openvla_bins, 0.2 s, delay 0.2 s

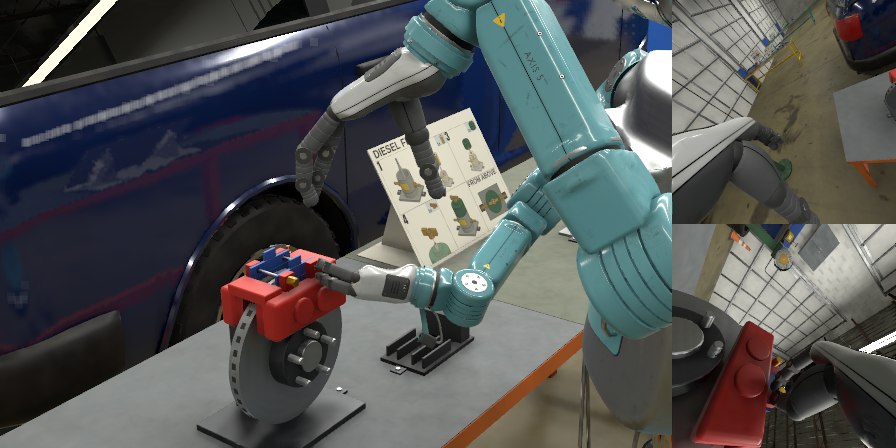R -13 74 1560, -78 -24 58, -58 -7 -81, 1, tips 17 39 123, 24 54 125, 3 56 124. L 36 -34 946, 4 93 37, 100 -1 -8, 96, tips 15 12 123, 21 -106 124, 4 -106 125. Base. Camera 923, -4 -93 -36

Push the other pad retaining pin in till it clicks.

126 128 129 128 128 128 0 128 128 128 128 128 128 128 128 128 128 128 128 128 128 128 255 128 128 128 128 128 128 128 128 128 128 128 128
